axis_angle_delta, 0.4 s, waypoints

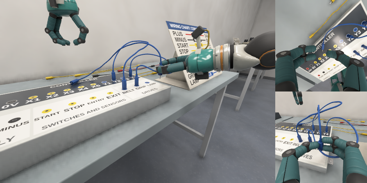R 565 -70 908, 57 78 -26, 82 -58 3, 7, tips 0 -13 130, 12 10 131, -12 11 131. L 621 227 973, 1 -1 -100, -14 -99 1, 23, tips 0 21 129, 12 -20 131, -12 -19 130. Base. Head 0 23. Camera 193 0 984, 92 0 -39, 0 -100 0

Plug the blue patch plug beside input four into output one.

right position: 0.0 0.0 0.0; gripper: 0.0; thumb: 0.0 1.4 -0.9; index: 0.0 -1.1 -0.7; middle: 0.0 -1.3 -0.8
left position: -1.1 -0.6 -7.3; rotation: 0.15 0.98 -0.14 9.3; gripper: 2.3; thumb: 0.0 0.0 0.0; index: 0.0 0.0 0.0; middle: 0.0 0.0 0.0
base: 0.0 0.0 0.0
